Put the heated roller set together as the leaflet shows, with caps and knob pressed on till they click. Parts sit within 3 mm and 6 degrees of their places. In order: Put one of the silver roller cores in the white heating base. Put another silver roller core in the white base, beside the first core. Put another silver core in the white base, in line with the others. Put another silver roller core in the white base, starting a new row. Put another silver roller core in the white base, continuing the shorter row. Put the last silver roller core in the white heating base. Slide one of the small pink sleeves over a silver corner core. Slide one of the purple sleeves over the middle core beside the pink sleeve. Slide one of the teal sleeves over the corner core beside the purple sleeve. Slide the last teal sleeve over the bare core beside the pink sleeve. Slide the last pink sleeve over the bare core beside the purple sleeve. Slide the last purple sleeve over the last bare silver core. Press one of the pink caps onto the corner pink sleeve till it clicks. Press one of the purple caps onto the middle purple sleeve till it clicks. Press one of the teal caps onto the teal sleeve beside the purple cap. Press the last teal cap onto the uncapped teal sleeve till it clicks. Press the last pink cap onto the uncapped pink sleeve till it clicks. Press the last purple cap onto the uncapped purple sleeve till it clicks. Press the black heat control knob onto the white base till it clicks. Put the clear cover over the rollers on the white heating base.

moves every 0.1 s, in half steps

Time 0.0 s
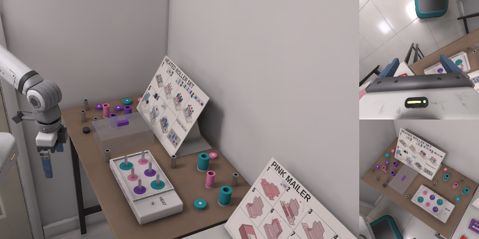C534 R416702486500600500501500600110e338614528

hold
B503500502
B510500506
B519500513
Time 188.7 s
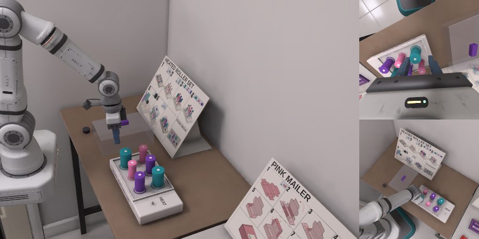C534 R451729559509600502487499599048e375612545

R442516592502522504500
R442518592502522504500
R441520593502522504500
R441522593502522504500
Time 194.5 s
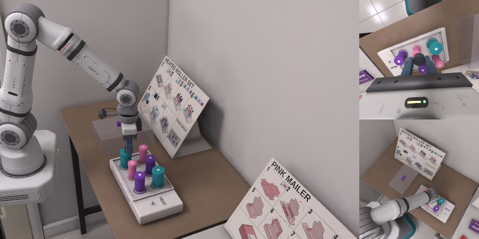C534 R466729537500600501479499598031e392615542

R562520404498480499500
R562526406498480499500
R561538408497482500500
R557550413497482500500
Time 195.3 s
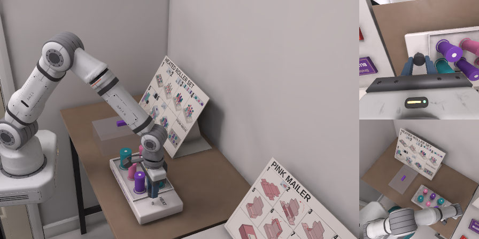C534 R488748505499600500457499590031e421629526

R501526498
R500516500
R500510500
hold
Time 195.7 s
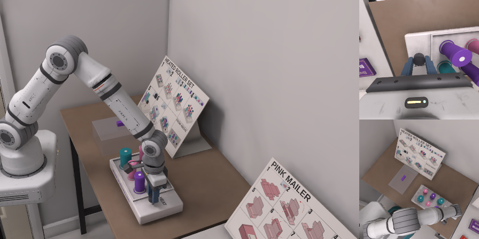C534 R488752504500600500457500590031e423631525

R500502500
hold
hold
hold
hold
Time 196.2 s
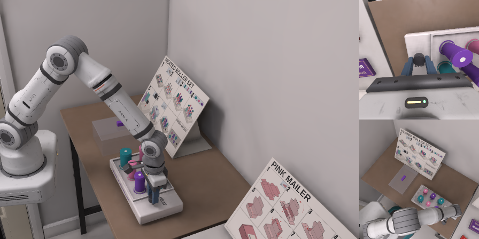C534 R488752505500600500457500590031e423631525

R500508500500498500500
R500514500
R500514500
R499512502
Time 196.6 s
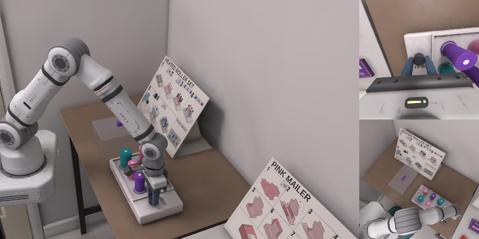C534 R489755505500600500456500590031e424632525

R497512500
R500514500
R501514498
R500512500
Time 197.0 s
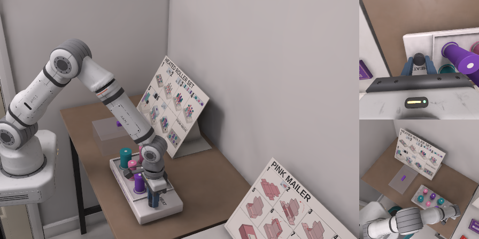C534 R488757505500600500456500590031e426633524

R500516500
R500520500
R500522500
R500522500
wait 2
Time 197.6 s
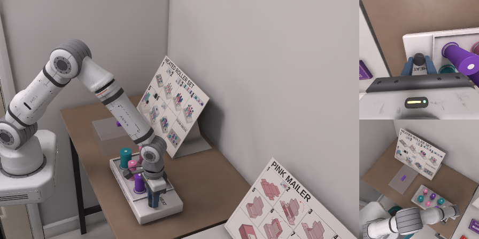C534 R488758505500600500456500590031e426633524

hold
R500512500
R500502500
R500498500
R500494500
hold
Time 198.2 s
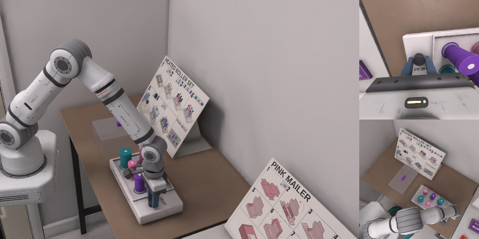C534 R488758505500600500456500590031e426633524

hold
R500496500
R500498500501500498512
hold
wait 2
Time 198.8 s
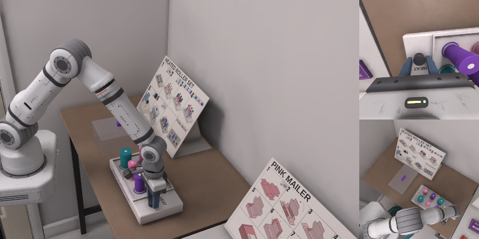C534 R489757505501600500456500590041e426633524

hold
hold
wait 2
R498464503499498502523
R495428509500496500500
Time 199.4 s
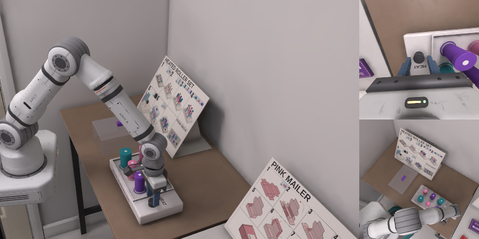C534 R488752505500600500455500589043e424631525

R489408527500488500500
R483412548500480500500
R477428568500472500500
R472446582502466501500
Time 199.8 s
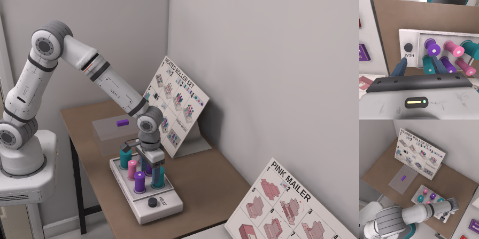C534 R484735517501600500440501580066e411623532

R468464587502462501500
R470476588500462500500
R470486588500462500500
R469492590502462501500
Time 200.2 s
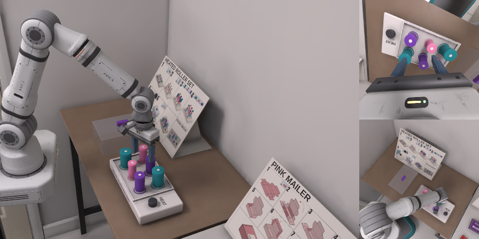C534 R477730536501600500420501560066e402618540

R470498588502462501500
R470500588500462500500
R470504588500462500500
R470506588502462501500
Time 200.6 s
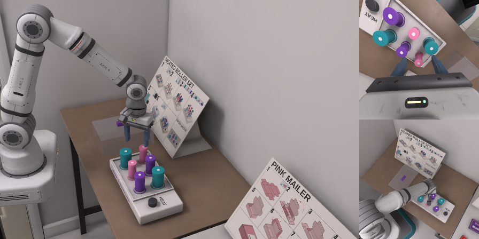C534 R470730555501600499406501534066e396616546

R470508588502464501500
R470510588502464501500
R470510588502462501500
R470512588502462501500
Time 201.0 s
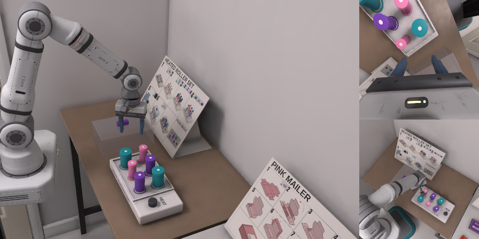C534 R463733574500600500400500507066e394616552

R469512590500462500500
R469512590501462498500
R470514588503462500500
R471516586502464501500
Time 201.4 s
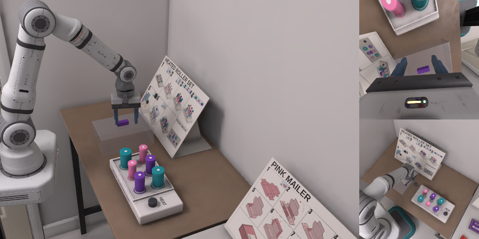C534 R456736594500600500403500478066e394616558

R471520586502464501500
R472522579502466501500
R480522555500476500500
R491518531500488500500
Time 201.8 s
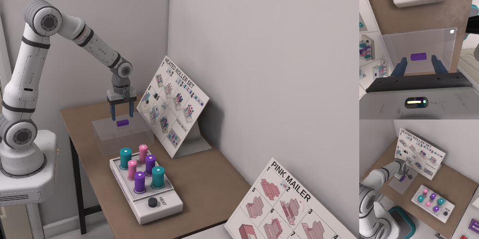C534 R451740608500600499409500458066e396618566

R499510512
R500504503
R500502500503500500500
hold
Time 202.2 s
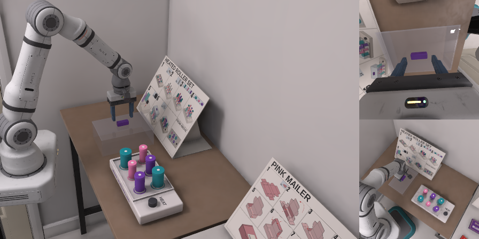C534 R451741609500600500410500457066e397619567

R500500500500500500500
hold
hold
R500512497
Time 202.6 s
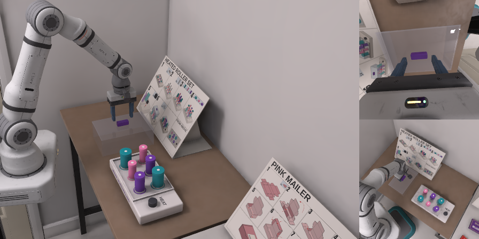C534 R451741609500600500410500457066e397619567

R500524497
R500528497
R500524500
R500520500
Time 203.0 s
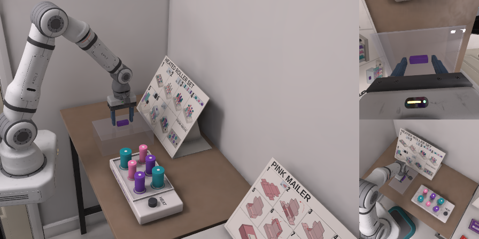C534 R451747608500600500410500457066e400621569

R500518500
hold
hold
R500500500500500500460
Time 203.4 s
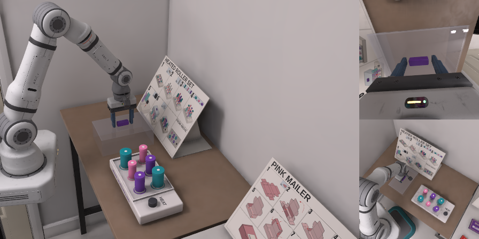C534 R451749608500600500410500457066e401621570

R500500500500500500460
R500500500500500500460
R500498500500500500460
R500500500500500500460
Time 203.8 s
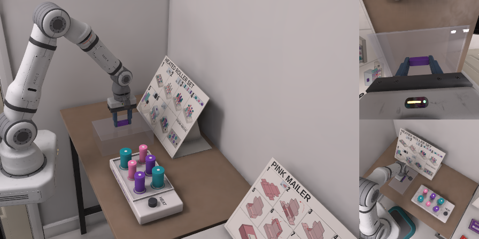C534 R451749608500600500410500457050e401621570

R500500500500500500490
R500500500500500500490
R500500500500500500490
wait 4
R501462496500504500500
R504424488500508500500
R508406471500518500500
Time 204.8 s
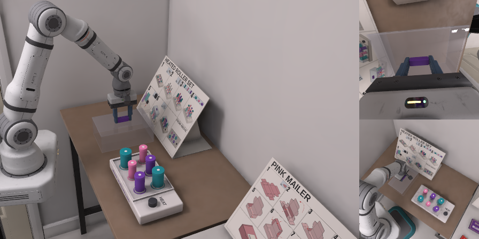C534 R451741607500600500409500459049e397619566

R514408455500530500500
R520420447500536500500
R520436442500538500500
R521448440500538500500
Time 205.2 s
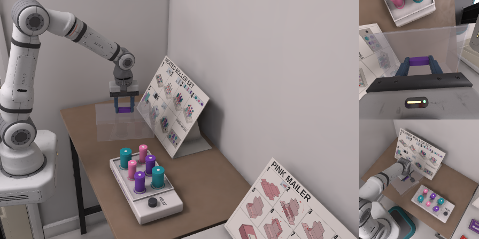C534 R455724597500600500401500484049e388615556

R522456442500538500500
R522462442498538499500
R520464442498538499500
R520466442500538500500
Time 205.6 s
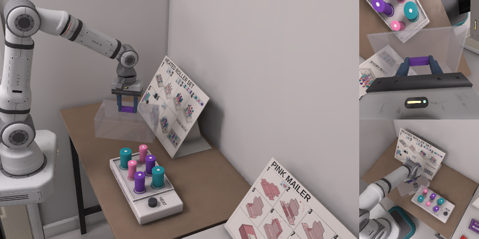C534 R460716584500600500401500513049e384613551

R521470443500538500500
R521474443500538500500
R521474443500538500500
R520476442498538499500
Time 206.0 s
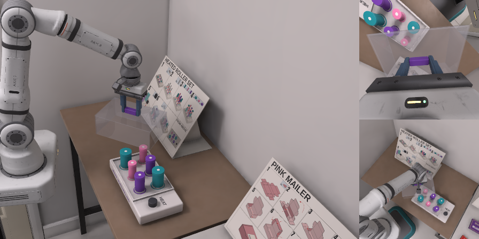C534 R465710571500600501409499541049e383613548

R520478442498536499500
R520480442499536502500
R521482443500538500500
R521490443500538500500
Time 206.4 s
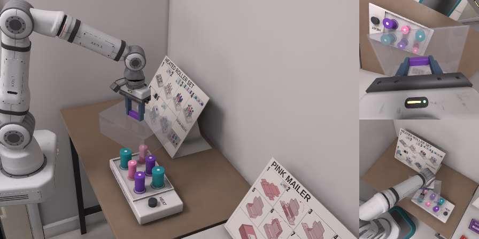C534 R469706559500600500425500566049e384613546

R520494442500538500500
R520504442500538500500
R520516445498536499500
R517542455498530499500
